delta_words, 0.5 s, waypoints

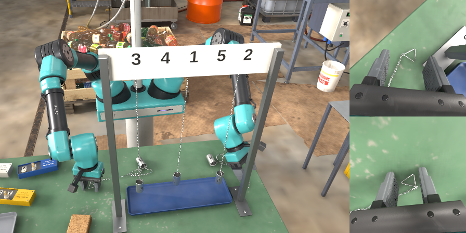R -267 897 767, 0 100 -1, -99 0 10, 38. L 307 859 821, 45 81 -38, -65 1 -76, 60. Camera 910, 3 60 80, 100 -4 0

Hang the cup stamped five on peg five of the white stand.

R down 5 tipaway 0 L right 0 tipaway 0
